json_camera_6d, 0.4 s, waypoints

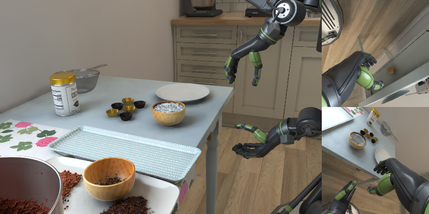R 245 -80 906, 5 91 42, -88 -16 45, 54, tips 15 12 125, 21 82 126, 4 81 125, -12 82 121, -28 84 109. L 244 99 960, -78 -23 59, -2 -93 -38, 63, tips 15 -8 124, 21 -86 125, 4 -85 125, -12 -86 122, -28 -88 109. Camera 504, -4 -93 -38
{"right": {"position": [0.245, -0.080, 0.906], "rotation": [-0.472, 0.391, -0.790, -0.880, -0.157, 0.448], "gripper": 0.054, "thumb": [0.015, 0.012, 0.125], "index": [0.021, 0.082, 0.126], "middle": [0.004, 0.081, 0.125], "ring": [-0.012, 0.082, 0.121], "little": [-0.028, 0.084, 0.109]}, "left": {"position": [0.244, 0.099, 0.960], "rotation": [-0.630, 0.302, -0.716, -0.016, -0.926, -0.376], "gripper": 0.063, "thumb": [0.015, -0.008, 0.124], "index": [0.021, -0.086, 0.125], "middle": [0.004, -0.085, 0.125], "ring": [-0.012, -0.086, 0.122], "little": [-0.028, -0.088, 0.109]}}

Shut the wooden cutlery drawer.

{"done": true}
